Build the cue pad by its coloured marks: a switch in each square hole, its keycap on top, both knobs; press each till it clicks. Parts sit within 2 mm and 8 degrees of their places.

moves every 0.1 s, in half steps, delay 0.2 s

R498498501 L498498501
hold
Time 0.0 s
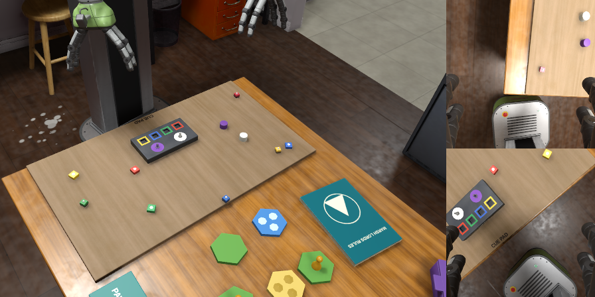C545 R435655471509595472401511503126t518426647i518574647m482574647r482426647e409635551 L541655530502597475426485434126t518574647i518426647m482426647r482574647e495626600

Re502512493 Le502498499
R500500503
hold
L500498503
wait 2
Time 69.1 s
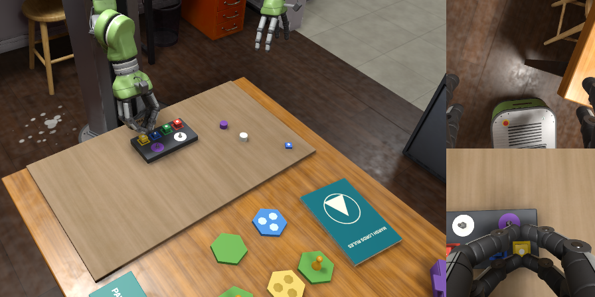C545 R462689450526590466421500439000t518493646i518507646m482508645r482494645e426670536 L556685561509597476446485417126t518574647i518426647m482426647r482574647e493656617

R548490504500508500500t500492500i500508500m500507501r500491501
R568492504500512500500t500491500i500509501m500508501r500490501
R592494506499518498500
R608494507497520500500
R617494510497522500500
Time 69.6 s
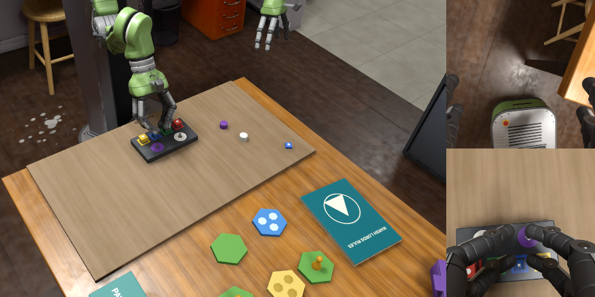C545 R474687451524590464417500445013t518485646i518514646m482515646r482486646e429669533 L556685561509597476446485417126t518574647i518426647m482426647r482574647e493656617

R619496508499522498500
R618498507498520497500
R618500507498520497500
R618500507499520498500
R618500507499520498500
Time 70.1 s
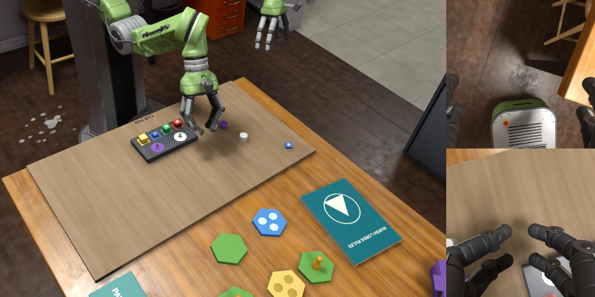C545 R504686452516590459407499462016t518484646i518516647m482516647r482484646e443667526 L556685561509597476446485417126t518574647i518426647m482426647r482574647e493656617

R618502507498522497500
R616506508498522497500
R615508506498520497500
R612510506497520500500
R604512505499518498500
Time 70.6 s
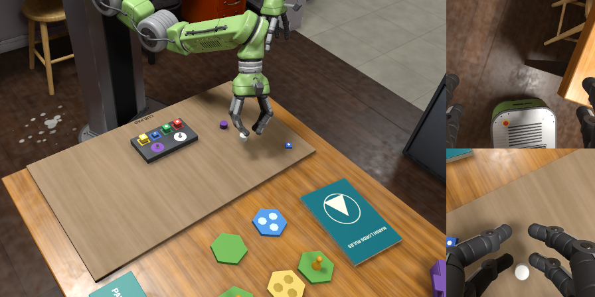C545 R535688454508589455402499481016t518484646i518516647m482517647r482484646e465658520 L556685561509597476446485417126t518574647i518426647m482426647r482574647e493656618

R591514504498516497500
R571516504498512497500
R551518504500508497500
R528516501500504497500
R512514499500502497500
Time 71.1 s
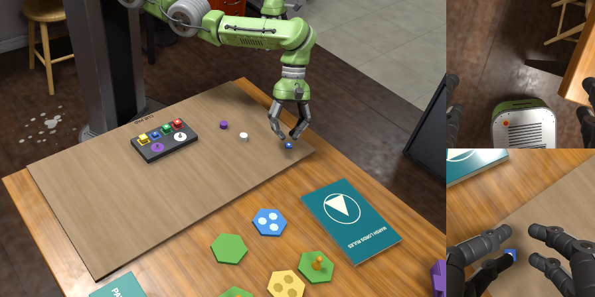C545 R559692455501588453400499496016t518484646i518516647m482517647r482484646e486643517 L556686561509597476446485417126t518574647i518426647m482426647r482574647e493656618

hold
R497502500
hold
hold
hold
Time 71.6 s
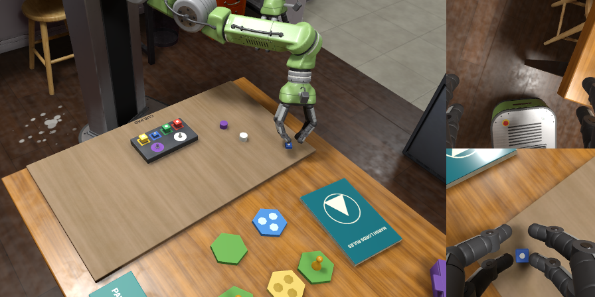C545 R562694455501588453400500497016t518484646i518516647m482517647r482484646e490638517 L556685561509597476446484417126t518574647i518426647m482426647r482574647e493656618

hold
hold
R496498501
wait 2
R497498500
hold
R496504501
R497512502
R497520502
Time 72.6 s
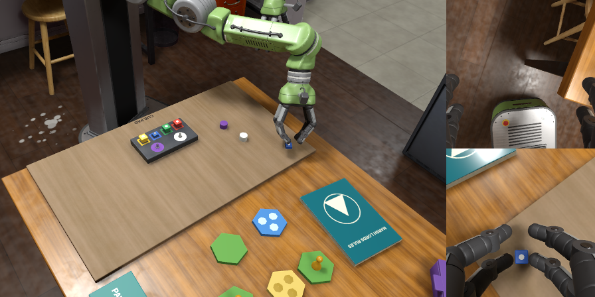C545 R561694454502588453400500497016t518484646i518516647m482517647r482484646e490639516 L556685561508597476446484417126t518574647i518426647m482426647r482574647e493656618

R497520502
R497518502t500504500i500495500m500495500r500504500
R496512501500502500500
Rt500504500i500495500m500495500r500505500
R498498501t500504500i500494500m500495500r500505500
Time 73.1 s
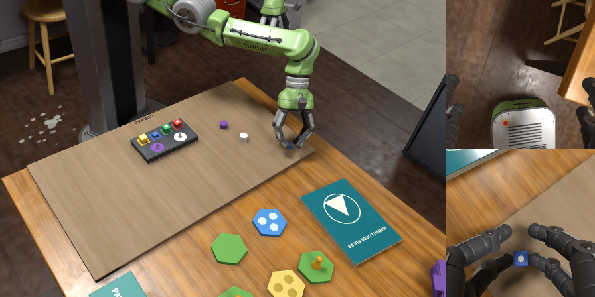C545 R561699455501588453400500497015t518485646i518515647m482516647r482484646e490640516 L556685561508597476446484417126t518574647i518426647m482426647r482574647e493656618

Rt500504500i500495500m500495500r500505500
Rt500504500i500494500m500495500r500505500
Rt500504501m500499500r500500499
R496494501t500504500r500500499
R490480500500498500500t500501499i500496498m500494498r500506498
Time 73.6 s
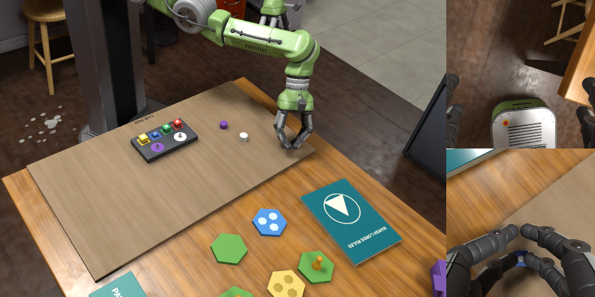C545 R561699455501588453400500498000t518491646i518507647m482511648r482489647e490639516 L556685561509597476446484417126t518574647i518426647m482426647r482574647e493656618

R474462499499494498500t500504497i500491495m500489495r500511496
R453450500500490500500t500502498i500494497m500492497r500508498
R423450500500486500500
R396452501500480500500r500508497
R373464500498476501500
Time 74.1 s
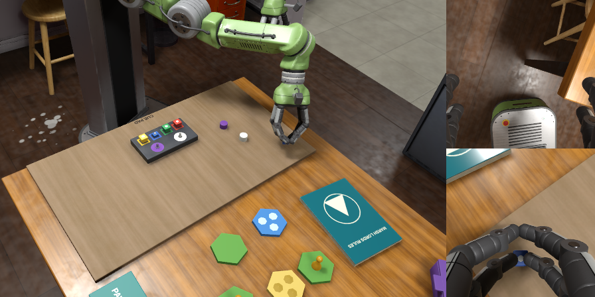C545 R557693454503588453400500494000t518493646i518505646m482510648r482489647e485645517 L556686561508597476446484417126t518574647i518426647m482426647r482574647e493656618

R367470500500474503500
R366480501500474503500
R367486500501474502500
R366492501501474502500
R364494499500474503500t500502499
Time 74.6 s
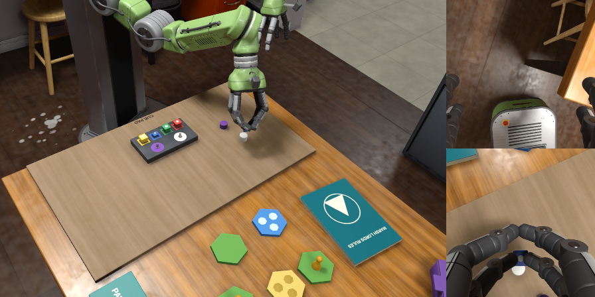C545 R527684454514588454404501473000t518492646i518505646m482510648r482489648e460661522 L556685561508597476446484417126t518574647i518426647m482426647r482574647e493656618

R364500499500474503500i500496498
R366506501501474502500
R373512500501476502500
R386516501500478503500e446518535
R406520501500482503500
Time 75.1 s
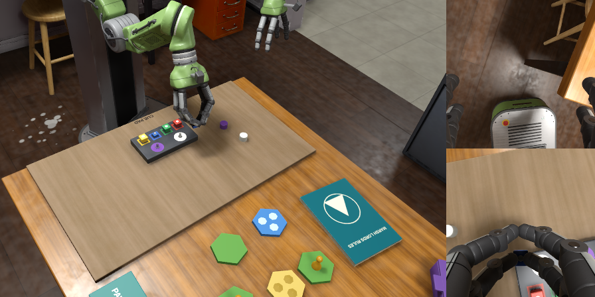C545 R493684455524588459413501451000t518492646i518505646m482510648r482489648e436668531 L556685561508597476446484417126t518574647i518426647m482426647r482574647e493656618

R427524502501486502500
R451522502501490502500
R474520502t500502499
R488514501
hold
